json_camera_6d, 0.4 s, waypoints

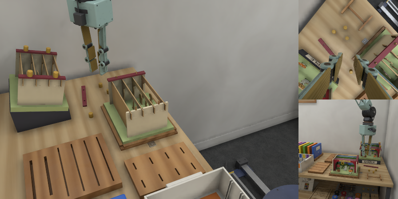R -183 -120 979, 1 81 59, 85 30 -43, 34. Base. Camera 639, 1 -81 -59
{"arm": {"position": [-0.183, -0.120, 0.979], "rotation": [0.527, -0.504, 0.684, 0.850, 0.303, -0.432], "gripper": 0.034}, "base": [0.000, 0.000, 0.000]}

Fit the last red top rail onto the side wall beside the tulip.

{"arm": {"position": [-0.242, -0.091, 1.029], "rotation": [0.106, -0.584, 0.805, 0.994, 0.070, -0.080], "gripper": 0.034}, "base": [0.000, 0.000, 0.000]}
